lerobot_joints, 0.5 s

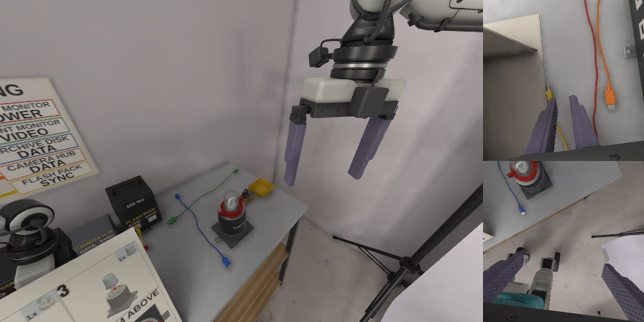R joints 144 43 -114 101 -50 98 -127, 386 -211 1209, 0 0 -100, 0 -100 0, 128. L joints 100 64 -122 96 -88 84 158, 385 427 877, -25 15 -96, 78 62 -11, 21. Torso joints 398. Base. Camera 159 -14 1391, 85 -13 -51, -16 -99 0
{"right_j1.pos": 143.9, "right_j2.pos": 42.8, "right_j3.pos": -113.7, "right_j4.pos": 101.3, "right_j5.pos": -50.1, "right_j6.pos": 98.3, "right_j7.pos": -126.8, "right_grip.pos": 100, "left_j1.pos": 100.2, "left_j2.pos": 63.6, "left_j3.pos": -121.6, "left_j4.pos": 96.0, "left_j5.pos": -87.7, "left_j6.pos": 84.5, "left_j7.pos": 158.5, "left_grip.pos": 16, "t1.pos": 398.2, "forward.pos": 0.0, "left.pos": 0.0, "turn_left.pos": 0.0}

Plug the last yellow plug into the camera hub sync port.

{"right_j1.pos": 143.9, "right_j2.pos": 42.9, "right_j3.pos": -113.7, "right_j4.pos": 101.5, "right_j5.pos": -50.2, "right_j6.pos": 98.2, "right_j7.pos": -126.7, "right_grip.pos": 100, "left_j1.pos": 93.3, "left_j2.pos": 63.7, "left_j3.pos": -124.0, "left_j4.pos": 97.6, "left_j5.pos": -88.6, "left_j6.pos": 76.7, "left_j7.pos": 162.9, "left_grip.pos": 16, "t1.pos": 399.7, "forward.pos": -0.1, "left.pos": 0.0, "turn_left.pos": 0.0}
